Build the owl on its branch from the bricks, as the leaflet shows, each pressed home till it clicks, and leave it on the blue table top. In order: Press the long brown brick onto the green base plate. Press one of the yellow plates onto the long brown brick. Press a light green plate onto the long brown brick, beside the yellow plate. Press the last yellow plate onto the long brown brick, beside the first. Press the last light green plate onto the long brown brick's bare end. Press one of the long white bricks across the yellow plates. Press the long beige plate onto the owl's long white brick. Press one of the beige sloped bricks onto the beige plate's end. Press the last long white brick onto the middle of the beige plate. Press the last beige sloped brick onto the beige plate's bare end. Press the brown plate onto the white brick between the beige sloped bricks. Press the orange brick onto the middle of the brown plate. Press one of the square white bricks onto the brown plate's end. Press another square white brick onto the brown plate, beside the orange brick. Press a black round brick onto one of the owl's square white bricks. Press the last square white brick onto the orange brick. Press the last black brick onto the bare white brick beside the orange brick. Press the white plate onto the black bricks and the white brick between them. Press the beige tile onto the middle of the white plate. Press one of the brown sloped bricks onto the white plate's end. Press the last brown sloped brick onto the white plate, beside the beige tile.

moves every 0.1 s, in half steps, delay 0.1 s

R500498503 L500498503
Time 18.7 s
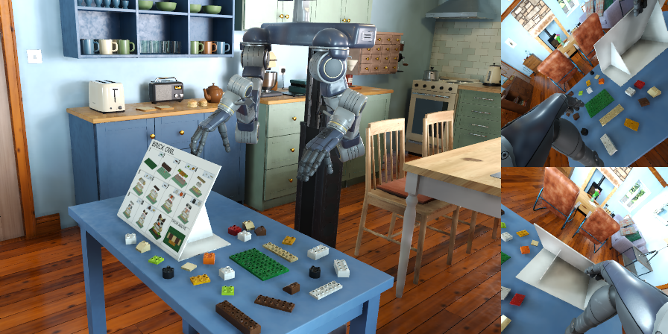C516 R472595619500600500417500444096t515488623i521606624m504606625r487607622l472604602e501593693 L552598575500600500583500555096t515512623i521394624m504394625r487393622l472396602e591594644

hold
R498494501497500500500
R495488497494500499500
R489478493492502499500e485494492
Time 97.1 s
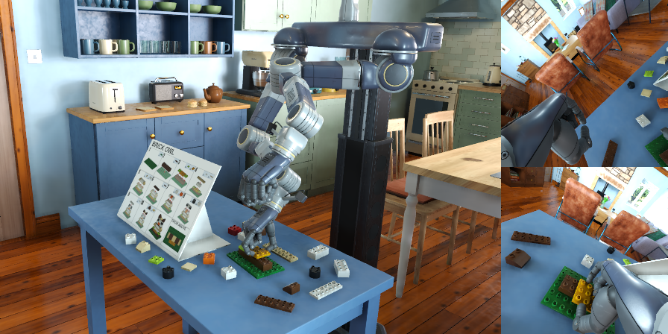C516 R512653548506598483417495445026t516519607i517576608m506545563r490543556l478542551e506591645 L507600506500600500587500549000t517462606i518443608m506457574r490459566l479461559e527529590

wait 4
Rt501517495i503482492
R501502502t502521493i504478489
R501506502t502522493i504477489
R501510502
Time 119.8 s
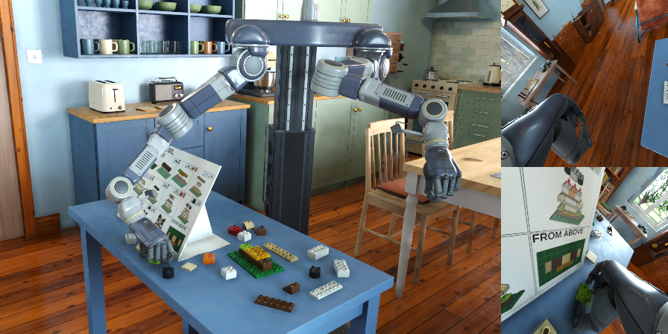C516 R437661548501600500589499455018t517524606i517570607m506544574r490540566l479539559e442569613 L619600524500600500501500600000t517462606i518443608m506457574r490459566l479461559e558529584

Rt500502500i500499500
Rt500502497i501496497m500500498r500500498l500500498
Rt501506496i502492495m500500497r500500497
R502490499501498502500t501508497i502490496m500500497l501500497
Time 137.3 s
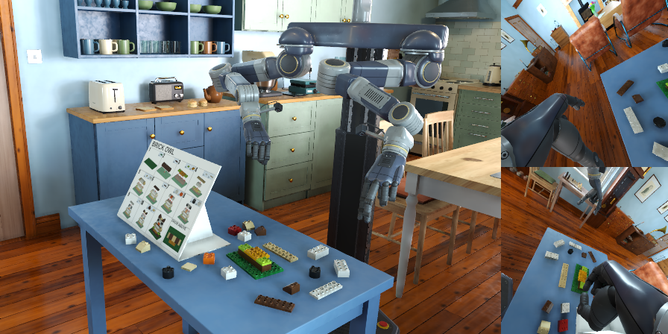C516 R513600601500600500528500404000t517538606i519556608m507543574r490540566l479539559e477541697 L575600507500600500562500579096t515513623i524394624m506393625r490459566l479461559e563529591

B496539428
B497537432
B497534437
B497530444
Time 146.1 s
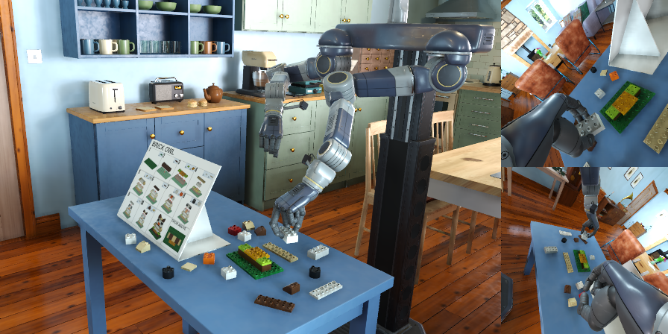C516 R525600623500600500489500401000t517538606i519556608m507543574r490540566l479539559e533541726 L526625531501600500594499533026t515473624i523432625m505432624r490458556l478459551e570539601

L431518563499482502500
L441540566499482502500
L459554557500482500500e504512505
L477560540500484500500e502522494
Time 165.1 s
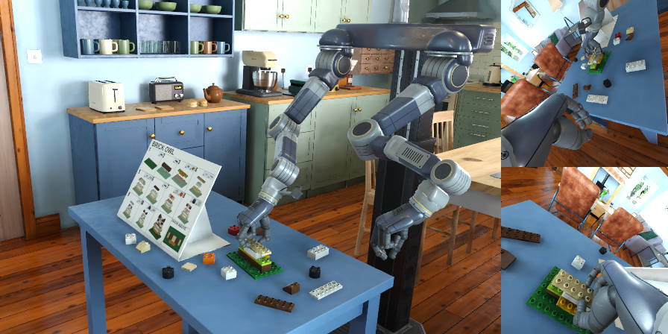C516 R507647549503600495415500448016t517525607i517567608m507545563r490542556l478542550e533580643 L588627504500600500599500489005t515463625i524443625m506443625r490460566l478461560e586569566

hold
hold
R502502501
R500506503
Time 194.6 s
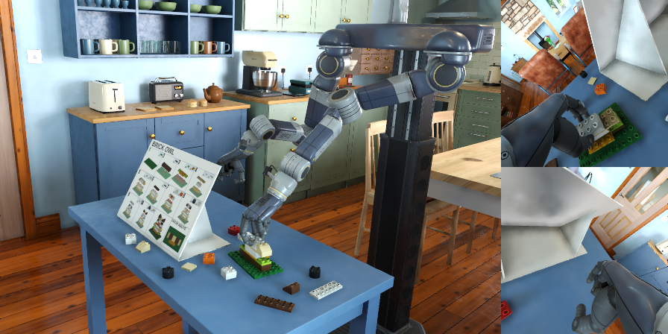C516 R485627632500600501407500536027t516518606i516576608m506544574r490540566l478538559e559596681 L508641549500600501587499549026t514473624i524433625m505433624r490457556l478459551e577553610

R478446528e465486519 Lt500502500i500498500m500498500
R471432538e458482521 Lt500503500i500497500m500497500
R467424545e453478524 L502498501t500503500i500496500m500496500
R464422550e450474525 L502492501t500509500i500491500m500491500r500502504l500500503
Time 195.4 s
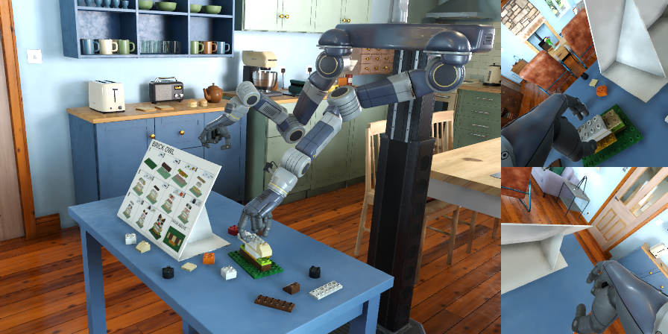C516 R471599649500600499407500536027t516518606i516576608m506544574r490540566l478538559e543587690 L508636549500600500588499548046t515484624i524423625m506423625r490459561l478460555e577550612

R466434544 L548432454500526500500r500500502l500500502e490484490
R472446536 L557436446500526500500r500500502e484484475
R481462528 L561440441500526500500e483490464
R488478519 L564442441500528500500t500499500r500500501l501500501e482490455
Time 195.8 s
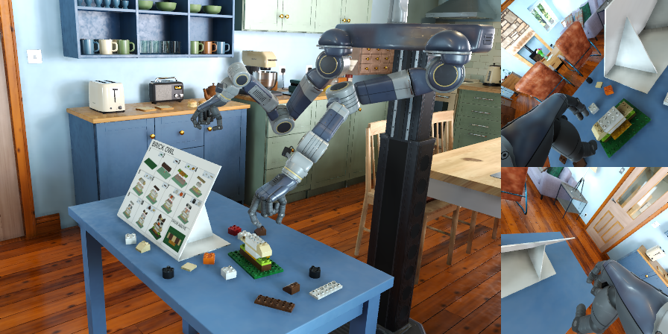C516 R463585659500600499407500536027t516518606i516576608m506544574r490540566l478538559e534579694 L518622540500600500595500531047t515484624i524423625m507423625r490459565l478461559e576547611

R495490509 L565444439500528500500e480488444
L566448437501526498500e480490434
L568452439501526498500e482490428
L565454439500526500500e486490421
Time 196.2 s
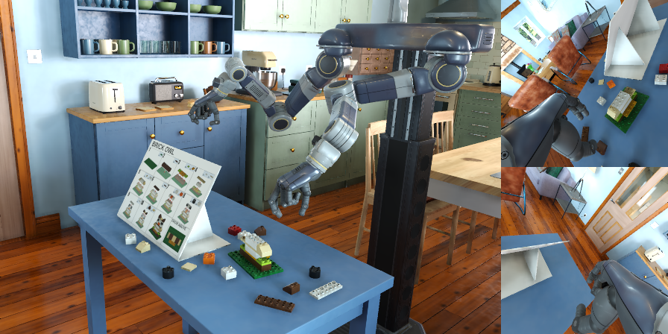C516 R461582661500600499407500536027t516518606i516576608m506544574r490540566l478538559e532577695 L531609527500600499599500511046t515484624i524423625m507423625r490459566l479461560e572545600

L559460444500524500500e490488424
L551468454501520498500
L539480467501514498500
L526490480502508501500
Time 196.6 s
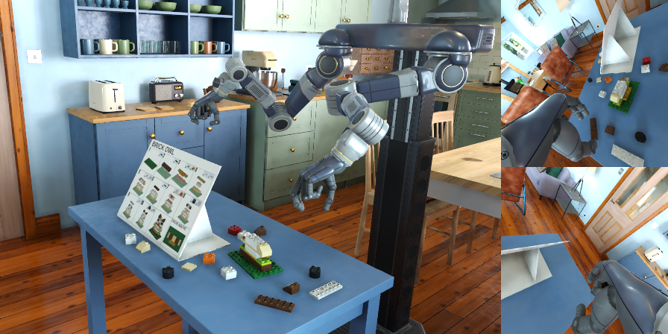C516 R461582661500600500407500536027t516518606i516576608m506544574r490540566l478538559e532577695 L543601515500600499600500493046t515484624i524423625m507423625r490459566l479461560e569542585

L512496491502504501500
L504498498
hold
hold
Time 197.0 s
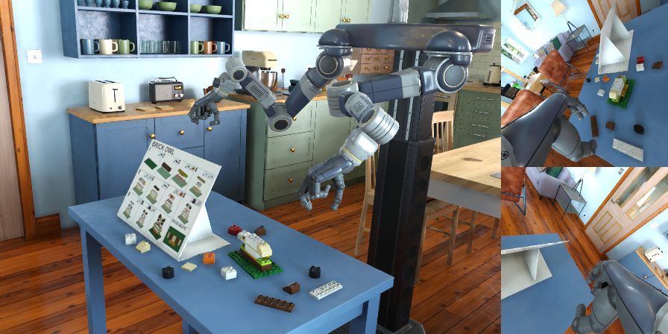C516 R461582661500600499407500536027t516518606i516576608m506544574r490540566l478538559e532578695 L547599512500600500599500489046t515484624i524423625m507423625r490459566l479461560e570543580

B501498503
B504491510
B509481520
B514470531
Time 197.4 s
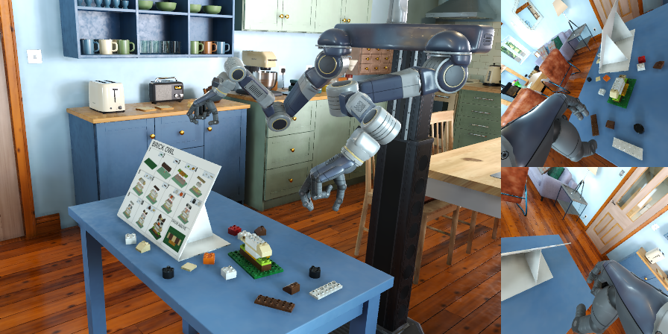C516 R459582659500600500406500534027t516518606i516576608m506544574r490540566l478538559e530578695 L548599511500600500600500491046t515484624i524423625m507423625r490459566l479461560e569543580

L495500503498500499500 B519461541
B523454548
B526449554
L501500501 B528446560
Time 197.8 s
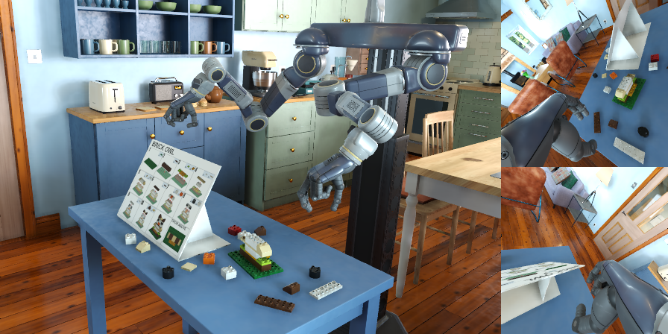C516 R439582645500600500402500522027t516518606i516576608m506544574r490540566l478538559e508577690 L546599510500600500600500504046t515484624i524423625m507423625r490459566l479461560e560543581

B529443563
B530442563
B529444561
B527447558
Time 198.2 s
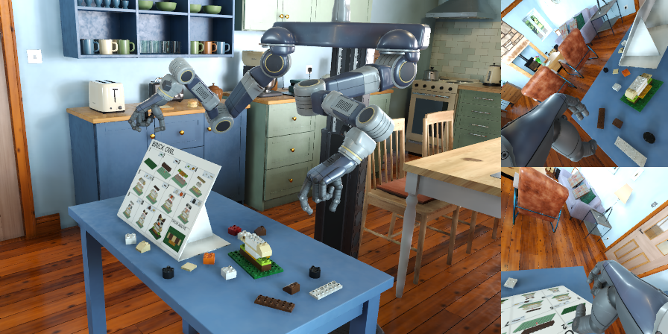C516 R415582620500600500400500503027t516518606i516576608m506544574r490540566l478538559e474577678 L545599508501600500597500523046t515484624i524423625m507423625r490459566l479461560e546543581

B525451553
B521457546
B517465538
B513474528
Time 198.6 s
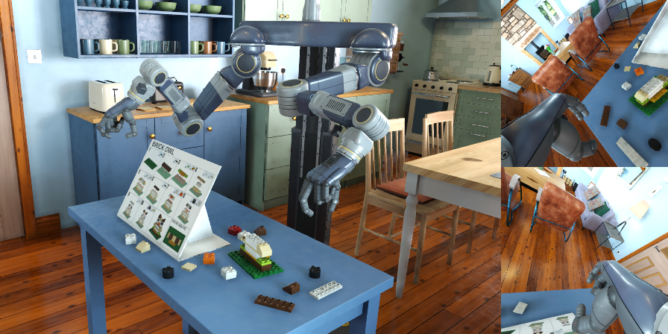C516 R399583597500600500401500487027t516518606i516576608m506544574r490540566l478538559e447577662 L545600506501600500592499538046t515484624i524423625m507423625r490459566l479461560e534543578

B508484518
hold
hold
hold
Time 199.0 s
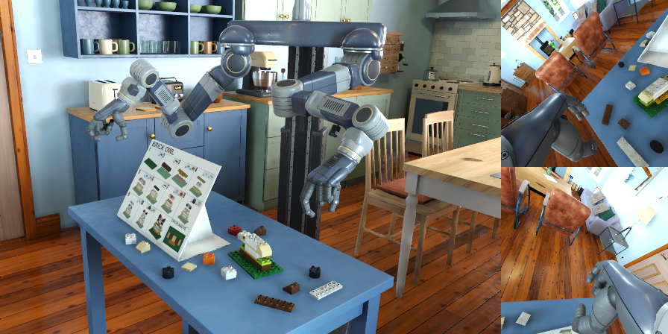C516 R395582589500600500402500483027t516518606i516576608m506544574r490540566l478538559e438578655 L545600506501600500591499542046t515484624i524423625m507423625r490459566l479461560e530543576

hold
hold
hold
hold
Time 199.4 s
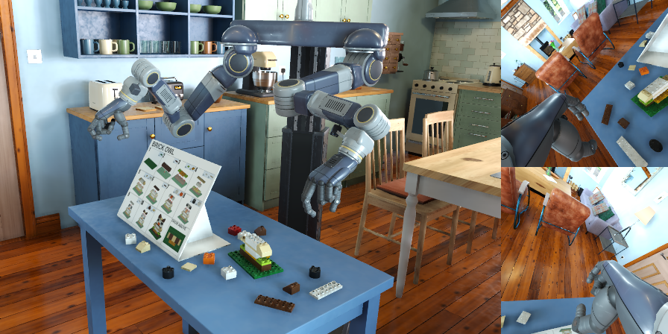C516 R396582590500600500401500483027t516518606i516576608m506544574r490540566l478538559e439578655 L546600506501600500591500542046t515484624i524423625m507423625r490459566l479461560e530543576

hold
hold
R504474500500504500500
R503450501500510500500
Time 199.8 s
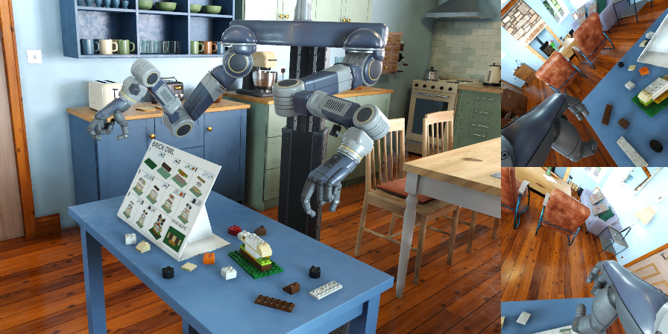C516 R396582590500600500401500483027t516518606i516576608m506544574r490540566l478538559e439578655 L546600506501600500591500542046t515484624i524423625m507423625r490459566l479461560e530543576

R502426499500514500500
R503410497500514500500e439422481
R507412495500514500500e418376521
R507426502500514500500e425358540
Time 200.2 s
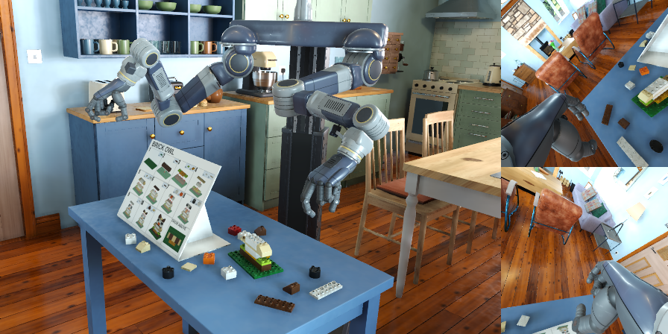C516 R396565588500600499400500493027t516518606i516576608m506544574r490540566l478538559e430567651 L545600506501600500591499542046t515484624i524423625m507423625r490459566l479461560e530543576

R508434503500514500500e448366531
R518432491500514500500e463362510
R532430477499516498500e476350494
R543476468499518498500e490386480 Le501498497
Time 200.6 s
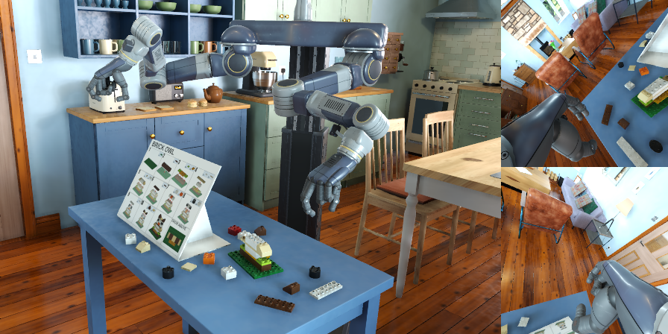C516 R398550587500600500400500504027t516518606i516576608m506544574r490540566l478538559e417537657 L545599506501600500591500542046t515484624i524423625m507423625r490459566l479461560e530543576

R547542467500520500500e499444470
R540586472500520500500e501474470
R531598475500520500500e501480470
R529600480497520499500e504484460
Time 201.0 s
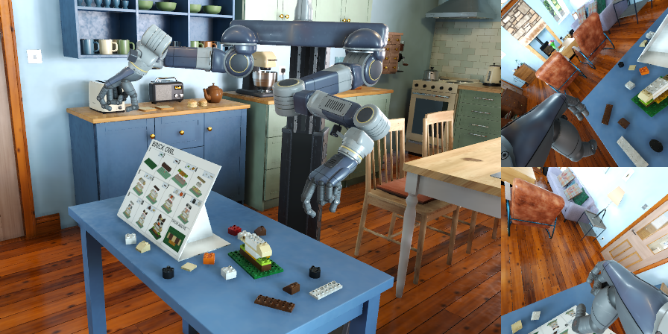C516 R407561580500600500402500519027t516518606i516576608m506544574r490540566l478538559e416520652 L546600506501600500591500542046t515484624i524423625m507423625r490459566l479461560e530542576

R529598480497520499500e504496455
R527598481500520500500e505524447
R526600484500520500500e505550447
R524602484500520500500e510564453
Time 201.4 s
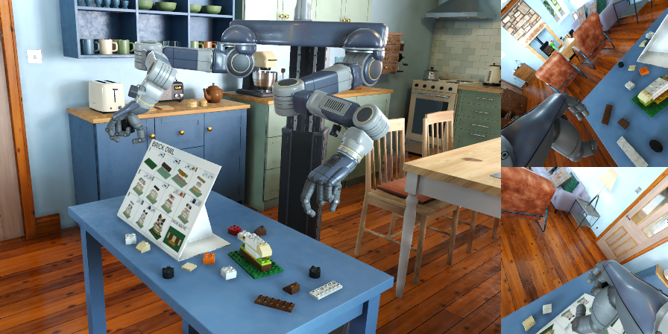C516 R412583576500600500406500534027t516518606i516576608m506544574r490540566l478538559e417520642 L545599506501600500591500542046t515484624i524423625m507423625r490459566l479461560e530542576

R524602484500520500500e514568454
R524602484500518500500e519564454
R524602484498518501500e523564455
R522600485498520501500e528560455
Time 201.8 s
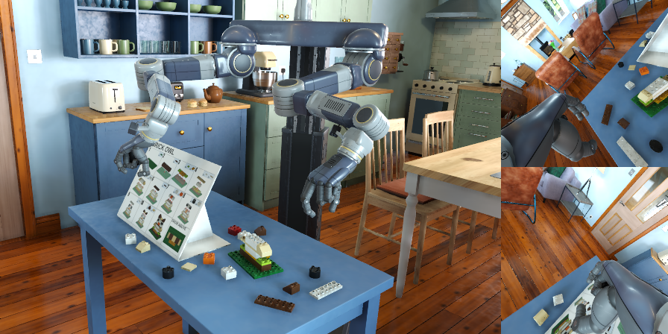C516 R417607572500600500412500548027t516518606i516576608m506544574r490540566l478538559e420534632 L545600506501600500591499542046t515484624i524423625m507423625r490459566l479461560e530542576

R523602487500520500500e534562455
R521602488500520500500e539564457
R520602486501520502500e547570460
R519592488499518503500e548564464
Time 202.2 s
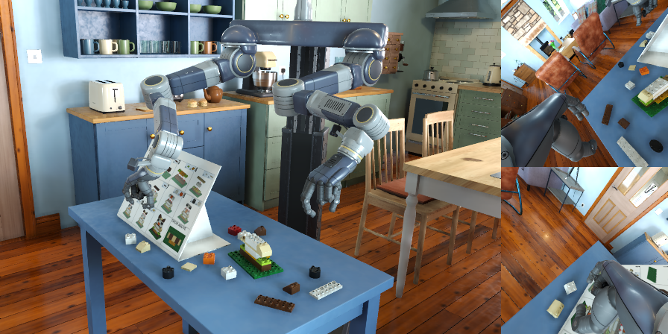C516 R421630569500600500421500561027t516518606i516576608m506544574r490540566l478538559e427548623 L545600506501600500591500542046t515484624i524423625m507423625r490459566l479461560e530542576

R516580492498514501500e543548468
R510560494498510501500
R509542496500508500500
R507524497500506500500
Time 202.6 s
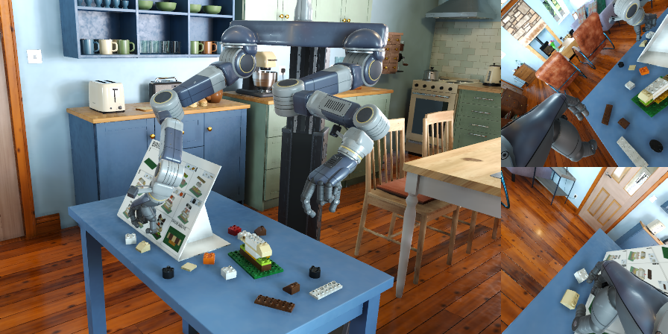C516 R424646566500600500427500568027t516518606i516576608m506544574r490540566l478538559e436559617 L546600506501600500591500542046t515484624i524423625m507423625r490459566l479461560e530543576

R506512498
R503504501
hold
hold
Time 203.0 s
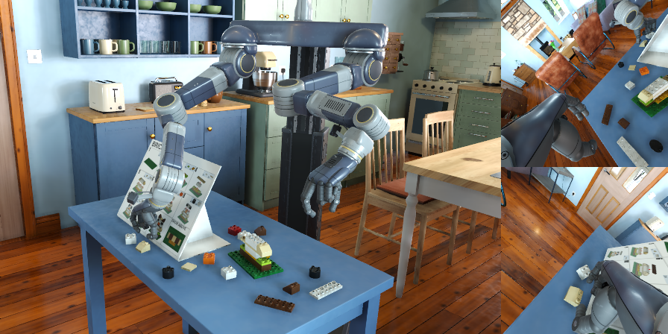C516 R424649566500600500429500570027t516518606i516576608m506544574r490540566l478538559e439561615 L546600506501600500591500542046t515484624i524423625m507423625r490459566l479461560e530542576

hold
hold
R501514502
R501530502500502500500
R503536503
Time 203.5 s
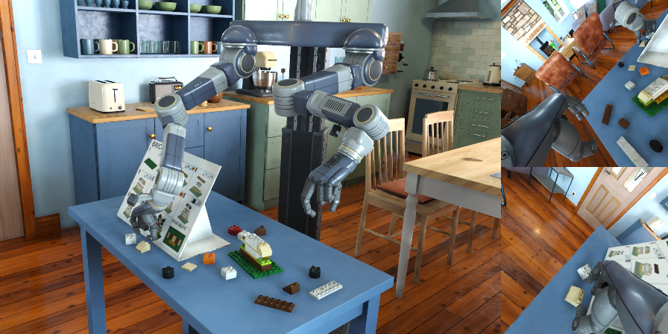C516 R424652566500600500429500570027t516518606i516576608m506544574r490540566l478538559e439562615 L546600506501600500591500542046t515484624i524423625m507423625r490459566l479461560e530542576

R503532503
R501522502
R501512502
R503508501
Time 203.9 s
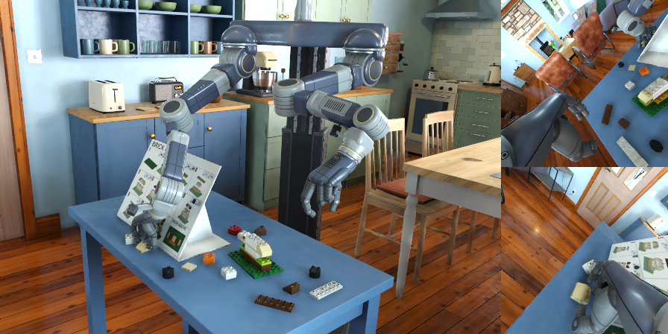C516 R424658566500600500429500571027t516518606i516576608m506544574r490540566l478538559e444565613 L546600506501600500591500542046t515484624i524423625m507423625r490459566l479461560e530542576

hold
hold
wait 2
R501498504
hold
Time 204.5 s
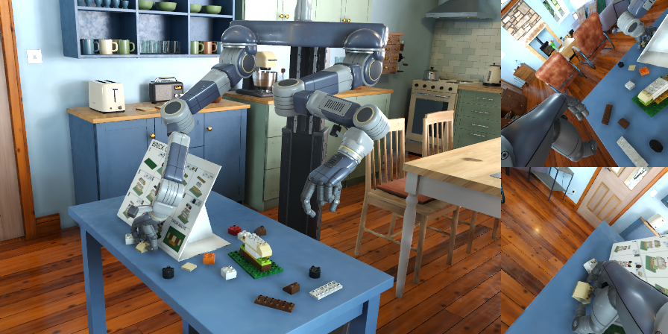C516 R424659566500600500429500571027t516518606i516576608m506544574r490540566l478538559e445566612 L546600506501600500591500542046t515484624i524423625m507423625r490459566l479461560e530542576

R501498504
R501496502
hold
hold
Rt500504500i500496500
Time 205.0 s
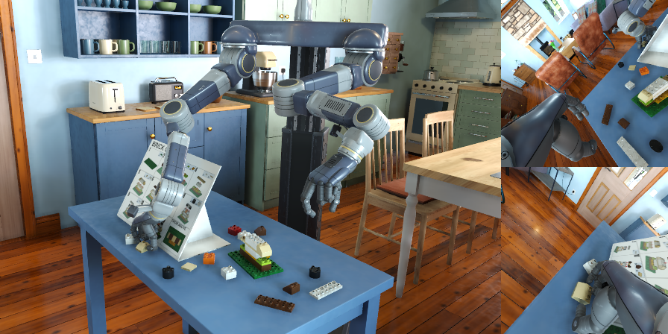C516 R424659566500600500429500571027t516518606i516576608m506544574r490540566l478538559e444566612 L546600506501600500591500542046t515484624i524423625m507423625r490459566l479461560e530542576

Rt501512500i501488500
Ri501488500
Ri501489500
Rt500498499i501497498
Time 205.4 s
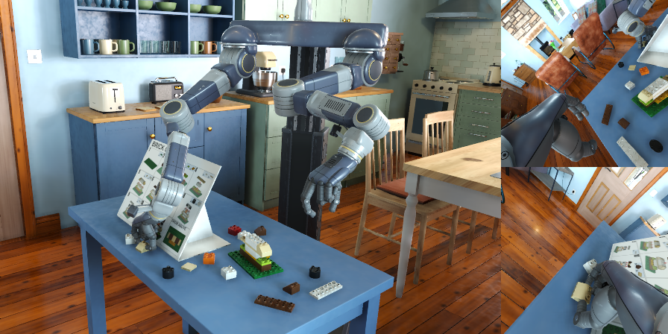C516 R424659566500600500429500571015t517525607i517568609m506544574r490540566l478538559e444566612 L546600506501600500591500542046t515484624i524423625m507423625r490459566l479461560e530542576

Rt500507496i502489493m500500497r500501498l501501498
Rt501516492i503483489r500500497
Rt502519492i504483490m500500497r500500497l501501497
R501496504t502522491i504479489m500500497r500500497
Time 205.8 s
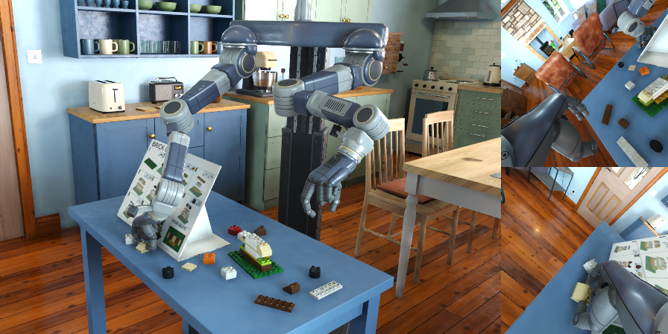C516 R424659566500600500429500571016t517524607i517567607m506544572r490540564l479539557e444566612 L546600506501600500591500542046t515484624i524423625m507423625r490459566l479461560e530542576

R501484504m500500497r500500497l500500498
R501470502m500500497r500500497l500500498e485482501
R498466501t502521490i501478488m500500497r500500497l500500498
R501472502
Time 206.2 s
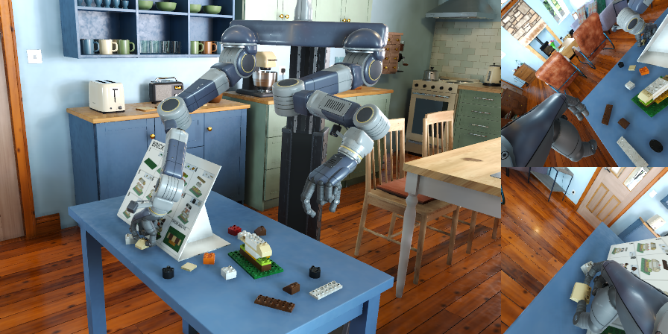C516 R424655566500600500429500570015t517525607i520566608m506544568r490540560l479540554e442564613 L546599506501600500591500542046t515484624i524423625m507423625r490459566l479461560e530542576

R501484504m500500497r500501497l500501498
hold
hold
Rm500501498r500501499l500501499
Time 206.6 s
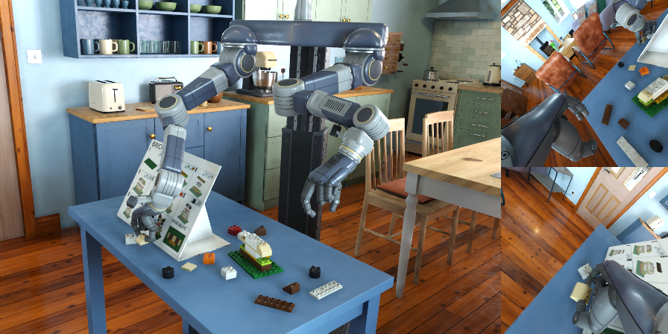C516 R424652567500600500429500571015t518525607i517566609m507544564r490541557l478541552e440562614 L546600506501600500591500542046t515484624i524423625m507423625r490459566l479461560e530542576

hold
hold
R503498501r500501499
hold
hold
R503498501
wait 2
R504488500500494500500
R507478502500484500500
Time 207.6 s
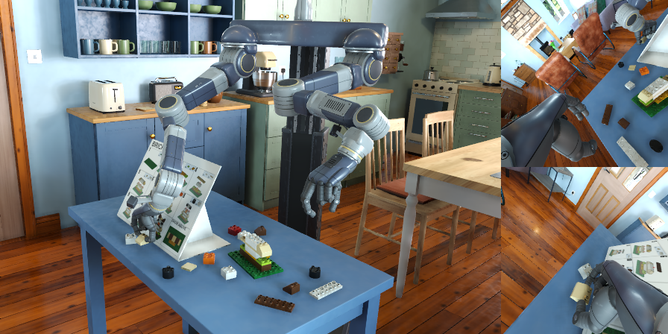C516 R424652566500600500429500571016t518525607i517566609m506545563r490543556l478542551e440562614 L546600506501600500591500542046t515484624i524423625m507423625r490459566l479461560e530542576

R509466501498476501500
R513460499498470501500
R515456501500466500500
R517452500500464500500e472468515
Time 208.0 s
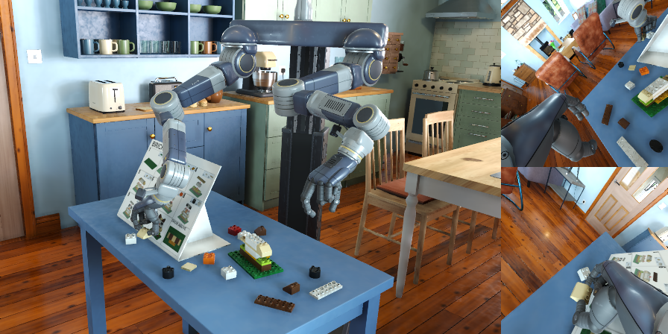C516 R426646566500600499418500558016t518525607i517566609m506545563r490543556l478542551e435559618 L546600506501600500591500542046t515484624i524423625m507423625r490459566l479461560e530542576

R519452499500464500500e473464513
R517454500500464500500e476466511
R517454500500464500500
R517454500500464500500
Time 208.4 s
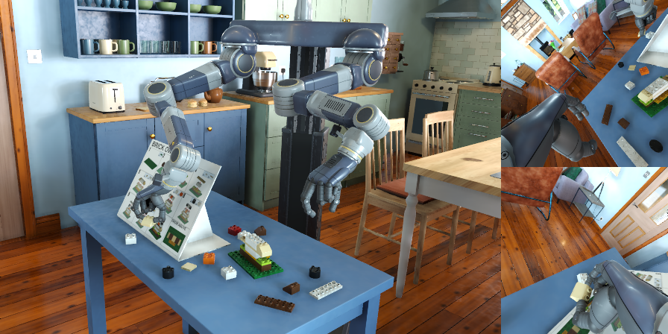C516 R429636566500600499406500533016t518525607i517566609m506545563r490543556l478542551e429552622 L546600506501600500591500542046t515484624i524423625m507423625r490459566l479461560e530542576

R517454500500462500500
R519452499500464500500
R519452499500464500500e485462510
R519454499500464500500e484458513
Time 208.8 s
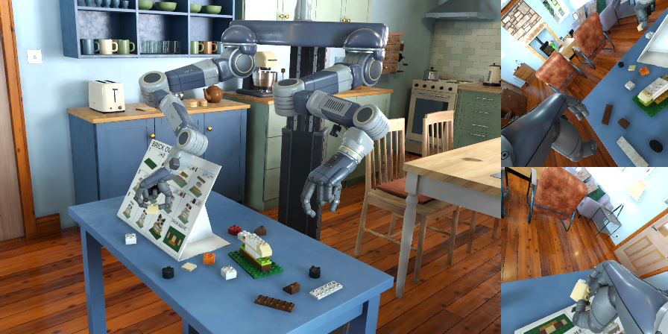C516 R433626565500600499400500505016t518525607i517566609m506545563r490543556l478542551e424544627 L545600506501600500591500542046t515484624i524423625m507423625r490459566l479461560e530542576

R517454500500464500500t500521490i505478487e484456515
R520454501500464500500
R520454501500464500500
R519452499500464500500
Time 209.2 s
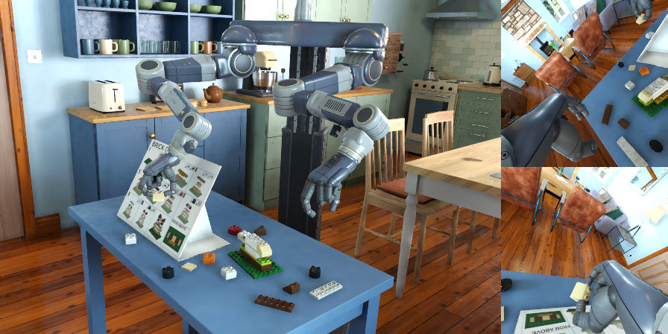C516 R437616565500600500403500477016t518525607i517566609m506545563r490543556l478542551e421535630 L545600506501600500591500542046t515484624i524423625m507423625r490459566l479461560e530542576

R519452499500462500500
R519454499500462500500e492458523
R519454499500464500500e492456523
R517452500500464500500e495456526
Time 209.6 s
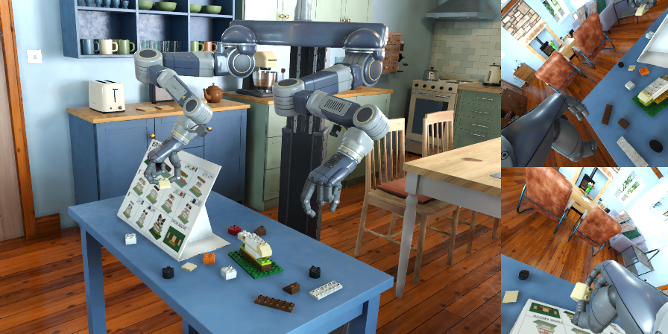C516 R440606565500600500413500451016t518525607i517566609m506545563r490543556l478542551e418526636 L545600506501600500591500542046t515484624i524423625m507423625r490459566l479461560e530542576

R517452500500464500500e494458530
R519454499500464500500e496460529
R519454499500464500500e501460525
R519454499500464500500e501460530
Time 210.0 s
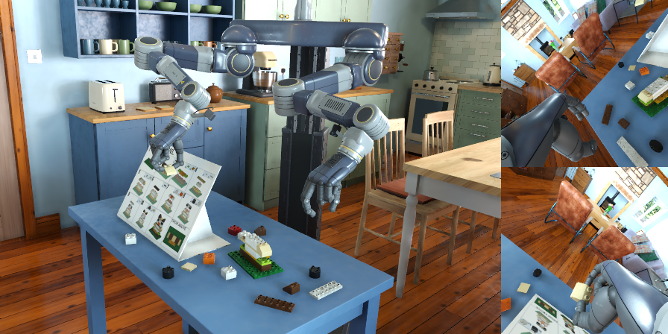C516 R444596564500600500430500429016t518525607i517566609m506545563r490543556l478542551e417517642 L545599506501600500591500542046t515484624i524423625m507423625r490459566l479461560e530542576

R521452498499464498500e501462532
R520454501499464498500e502478533
R520454501500464500500e497498537
R519454499500464500500e498506533
